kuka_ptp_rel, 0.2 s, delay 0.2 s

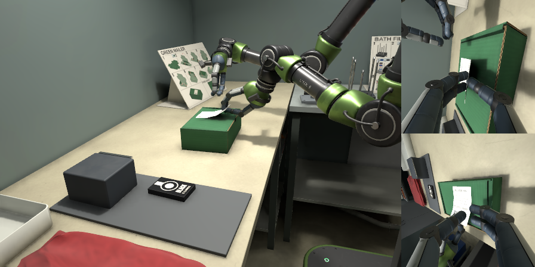R joints 10 25 80 83 -105 102, 599 -122 144, -3 64 -77, 3 -77 -64, 6, tips 0 -12 146, 12 11 147, -12 11 147. L joints -38 1 113 -6 -93 31, 535 -41 106, 86 -14 -49, -50 -3 -87, 0, tips 0 6 145, 12 -7 146, -12 -8 146. Torso joints 605. Base. Camera 294 880 393, 32 -87 -37, -94 -33 -4

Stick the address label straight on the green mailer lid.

R: PTP_REL {A1 -2.10, A2 -1.09, A3 -1.47, A4 -0.70, A5 2.43, A6 -2.21}
R: GRIP(6.8)
